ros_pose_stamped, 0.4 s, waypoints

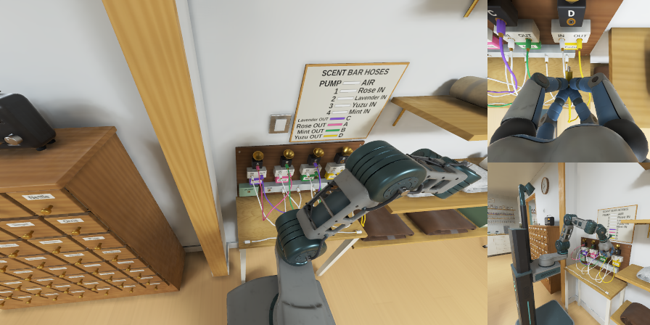R 445 -389 283, 53 0 -85, -61 -70 -38, 5, tips 0 -15 156, 15 0 156, 0 10 158, -10 0 158. Base. Camera 24 153 811, 75 -8 -66, -11 -99 0
pose: {position: {x: 0.4446, y: -0.3891, z: 0.2828}, orientation: {x: -0.885, y: 0.373, z: -0.255, w: 0.108}}
gripper: {position: 0.0052}
thumb: {thumb_x: 0.0000, thumb_y: -0.0146, thumb_z: 0.1561}
index: {index_x: 0.0149, index_y: 0.0000, index_z: 0.1565}
middle: {middle_x: 0.0000, middle_y: 0.0096, middle_z: 0.1576}
ring: {ring_x: -0.0095, ring_y: 0.0000, ring_z: 0.1577}
base: {forward: 0.0000, left: 0.0000, turn_left: 0.000}

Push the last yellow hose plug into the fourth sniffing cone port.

pose: {position: {x: 0.4985, y: -0.3931, z: 0.2728}, orientation: {x: -0.884, y: 0.373, z: -0.263, w: 0.104}}
gripper: {position: 0.0000}
thumb: {thumb_x: 0.0000, thumb_y: 0.0134, thumb_z: 0.1371}
index: {index_x: -0.0261, index_y: 0.0000, index_z: 0.1225}
middle: {middle_x: 0.0000, middle_y: -0.0338, middle_z: 0.1188}
ring: {ring_x: 0.0335, ring_y: 0.0000, ring_z: 0.1187}
base: {forward: -0.0001, left: 0.0000, turn_left: 0.000}
